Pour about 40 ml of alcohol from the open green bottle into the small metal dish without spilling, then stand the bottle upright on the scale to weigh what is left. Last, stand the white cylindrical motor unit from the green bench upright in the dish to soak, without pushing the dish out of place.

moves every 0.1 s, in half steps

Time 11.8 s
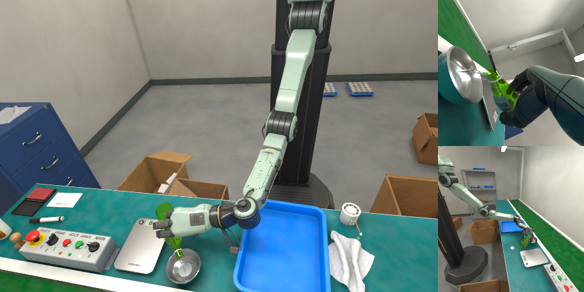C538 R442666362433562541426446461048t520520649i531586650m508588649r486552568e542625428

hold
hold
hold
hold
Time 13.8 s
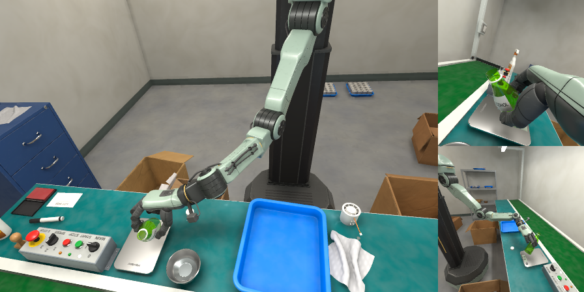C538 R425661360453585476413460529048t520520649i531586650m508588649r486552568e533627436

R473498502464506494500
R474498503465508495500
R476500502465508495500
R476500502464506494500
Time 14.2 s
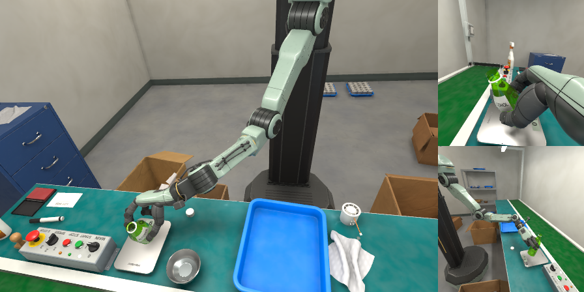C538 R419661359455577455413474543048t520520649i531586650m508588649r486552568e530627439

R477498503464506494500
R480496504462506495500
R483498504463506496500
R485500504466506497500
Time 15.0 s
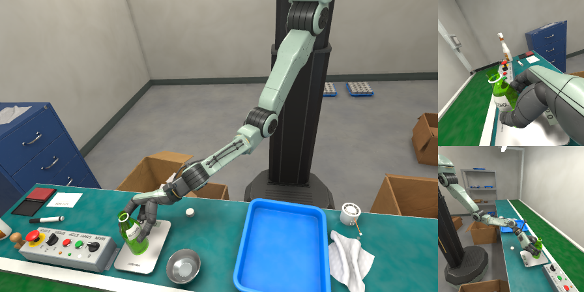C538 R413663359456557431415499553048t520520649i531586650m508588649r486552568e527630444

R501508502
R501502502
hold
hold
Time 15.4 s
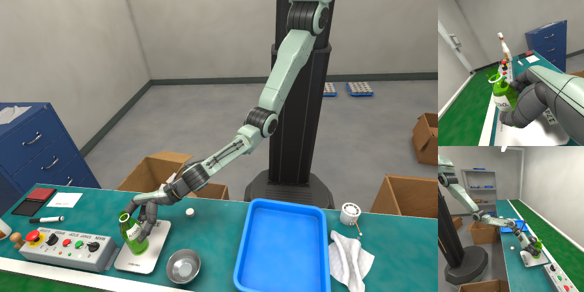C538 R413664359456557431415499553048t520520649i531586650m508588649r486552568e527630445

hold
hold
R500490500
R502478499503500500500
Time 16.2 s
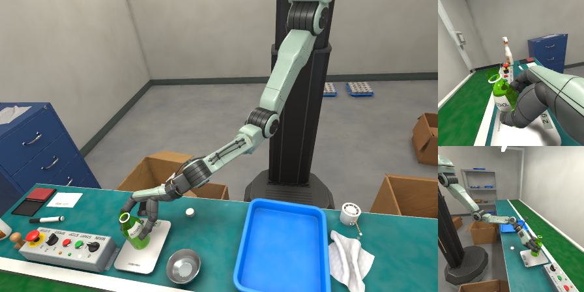C538 R416659359456567440414488550048t520520649i531586650m508588649r486552568e528629443

R520502496535494508500
R522504498536494506500
R522502495536492506500
R522504498535492508500
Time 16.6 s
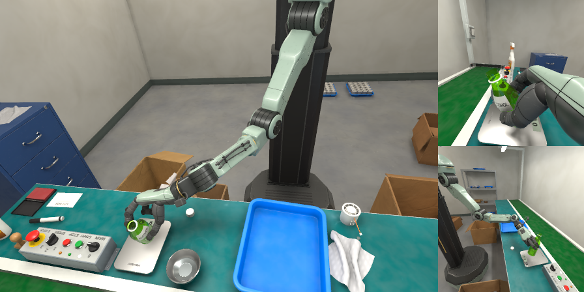C538 R421660359455578458413470539048t520520649i531586650m508588649r486552568e531629440

R524502498535492508500
R526502500535492505500
R526502500535492505500
R526502500536492506500
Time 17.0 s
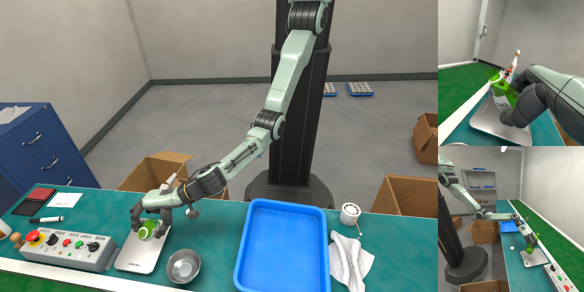C538 R426661360453585477413458523048t520520649i531586650m508588649r486552568e533629438

R527502501535492508500
R528502500534492506500
R528504500536492506500
R528504500536490506500
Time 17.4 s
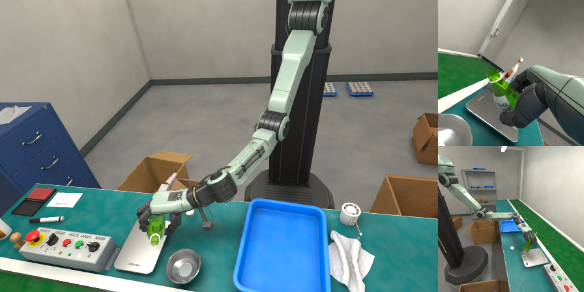C538 R433662361449586498414449505048t520520649i531586650m508588649r486552568e537629436

R527504501535490508500
R528506503535492508500
R528512503535492508500
R528516503533492509500
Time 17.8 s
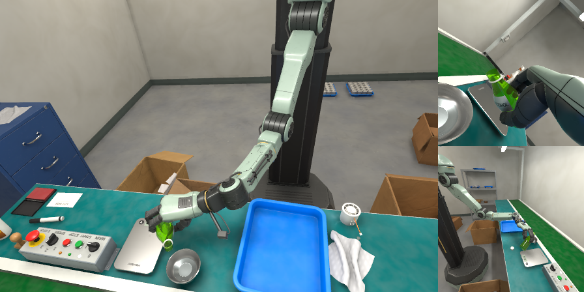C538 R438664362443581517418445484048t520520649i531586650m508588649r486552568e541630435

R523520502529492507500
R515522503525494505500t501517498i499493499m499491498
R510518500518496503500
R504512499510498502500
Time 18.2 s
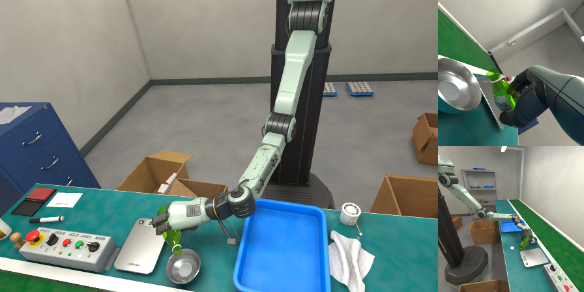C538 R441668363439575527421446472048t521520649i530586650m508588650r486552568e543631434

R502506499504498502500
hold
hold
hold
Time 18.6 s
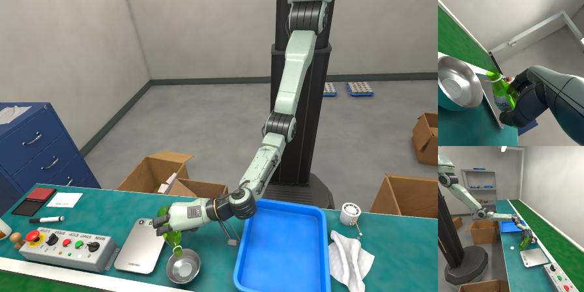C538 R442668363439574528421446471048t521520649i530586650m508588650r486552568e543631434

hold
hold
hold
hold
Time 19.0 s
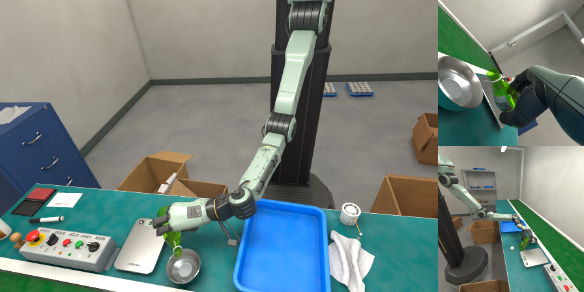C538 R441668363439574528421446471048t521520649i530586650m508588650r486552568e543631434

R500498500503500500500
R500498500507500502500
R502502499512500505500
R502506496516500507500
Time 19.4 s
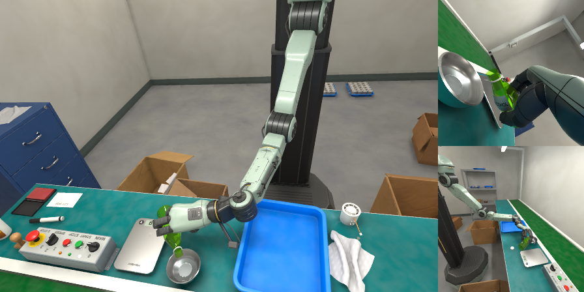C538 R442669363437570533423446467048t521520649i530586650m508588650r486552568e543629433

R502498493518500509500
R503490495518500509500
R502490496514500504500
R500490497507500502500
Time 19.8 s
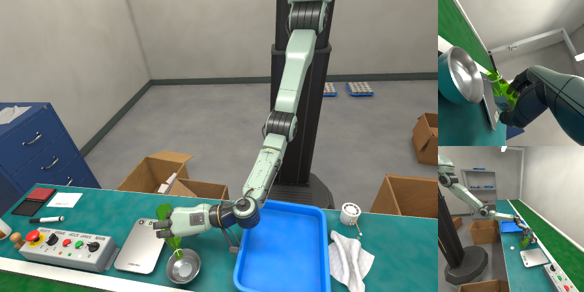C538 R442667362433563540426446461048t521520649i530586650m508588650r486552568e542626429

R500496500504500502500
hold
hold
hold
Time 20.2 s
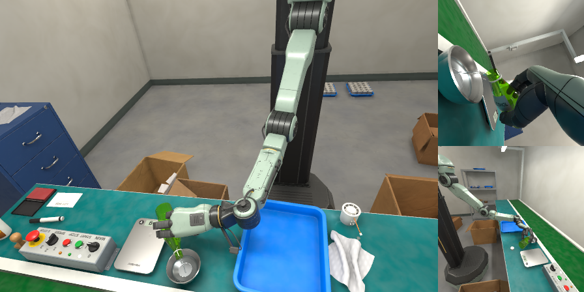C538 R442667362433562541426446460048t521520649i530586650m508588650r486552568e542625428

hold
hold
hold
hold
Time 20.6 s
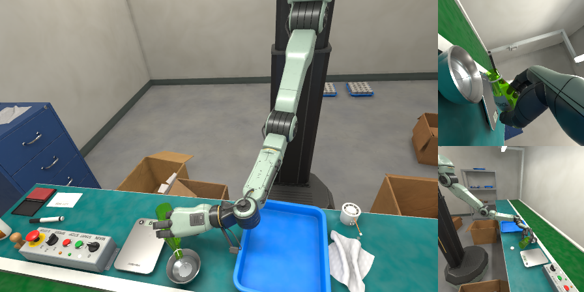C538 R442667362433562541426446460048t521520649i530586650m508588650r486552568e542625428

hold
hold
hold
hold
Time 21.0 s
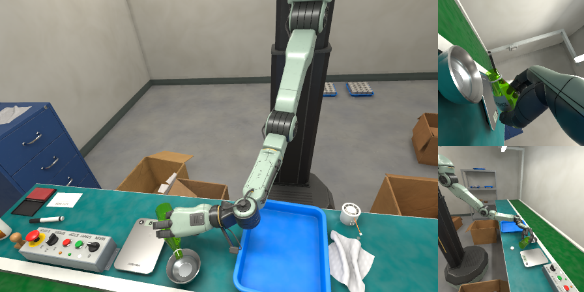C538 R442667362433562541426446460048t521520649i530586650m508588650r486552568e542625428

hold
hold
hold
R500498500493502498500
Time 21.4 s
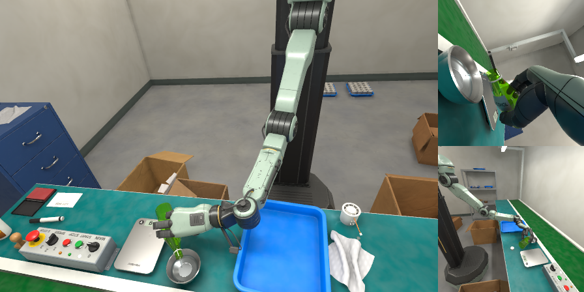C538 R442667362433562541426446461048t521520649i530586650m508588650r486552568e542625428

R498496501486502496500
R494492502478504495500
R491490502469508494500
R487486500465508492500
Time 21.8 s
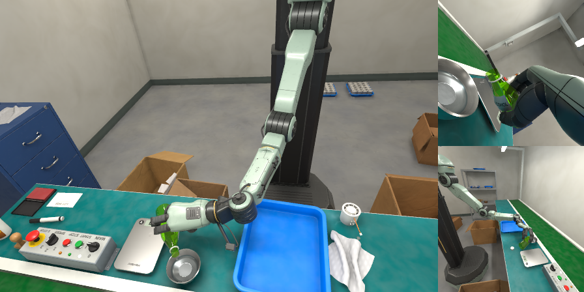C538 R440665362438572530422443475048t521520649i530586650m508588650r486552568e542627430

R483488501464508491500
R478488502464508491500
R477488501465508492500
R476488499465508492500
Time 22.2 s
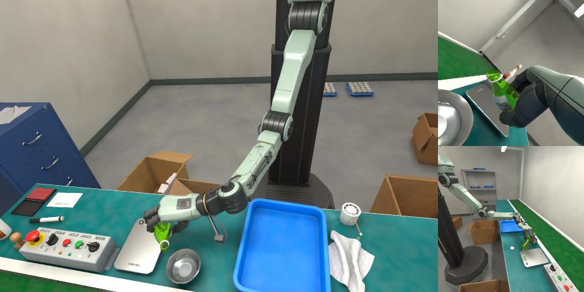C538 R436663361444582513417444496048t521520649i530586650m508588650r486552568e539628432

R473490499465508492500
R473492499465508492500
R473492502465508492500
R472492500464506494500
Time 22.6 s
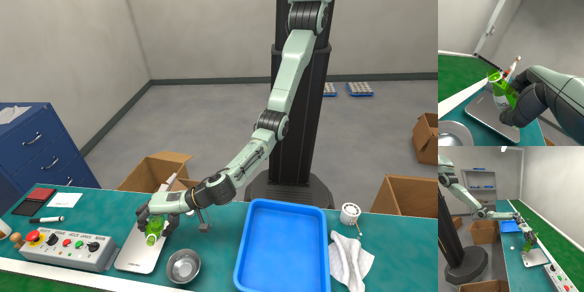C538 R430662360450586492414451515048t521520649i530586650m508588650r486552568e536627434

R472496500464506494500
R473498502464508494500
R473498502464508494500
R472498500465506492500
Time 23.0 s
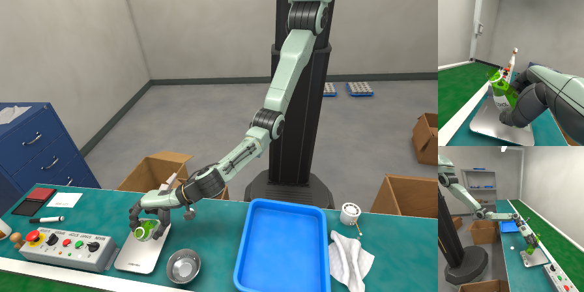C538 R424661359453584471413463533048t521520649i530586650m508588650r486552568e532627437

R474498500465506492500
R476498502464506494500
R477500503464506494500
R477498503464506494500
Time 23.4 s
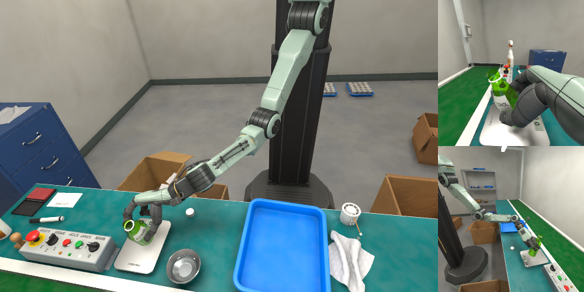C538 R418661359456575451413478545048t521520649i530586650m508588650r486552568e529627440

R478498502463506496500
R481498505463506496500
R487500506465506495500
R489508506473504496500
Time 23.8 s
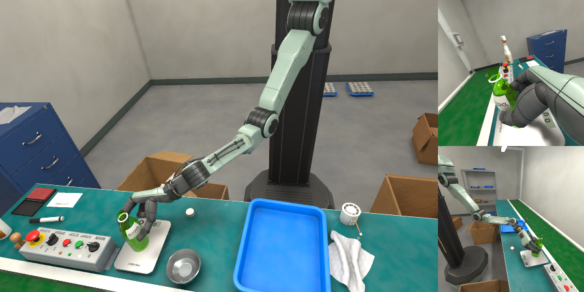C538 R414660359455561434415495553048t521520649i530586650m508588650r486552568e528629443

R492518506483502498500
R497518503
R498514501
R500508500500500500500
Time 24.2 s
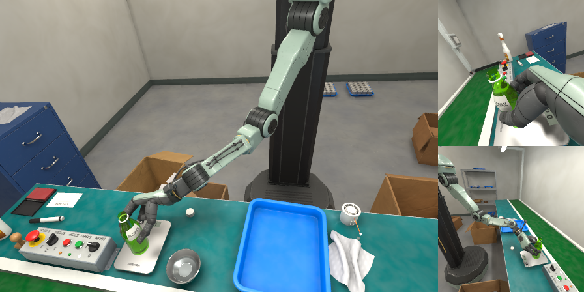C538 R413664359455557431415498553048t521520649i530586650m508588650r486552568e527629444

hold
hold
hold
hold
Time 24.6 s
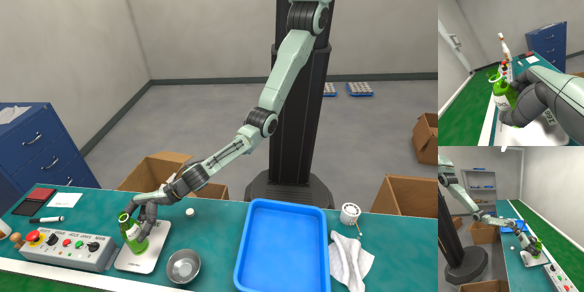C538 R413664359455557431415498553048t521520649i530586650m508588650r486552568e527629444

R500502500t500513498i500494499m500493498
R500504500t500504500i500498500m500497500
Rt500499500i500501500m500501500
hold
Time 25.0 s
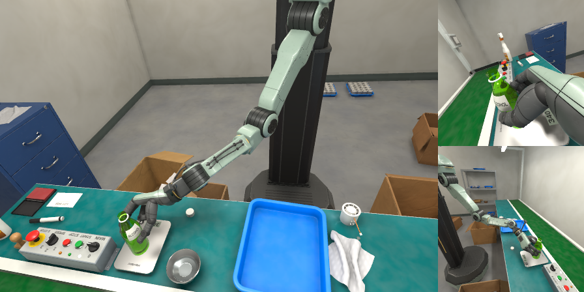C538 R413664360455557431415498553051t522518649i531588650m508589650r486552568e527629444

Rt499500500i500501500m500501500
Rt499500500i500501500m500501500
Rt499498500i500503500m500503500
Rt499495500i500508500m500507500r500498503
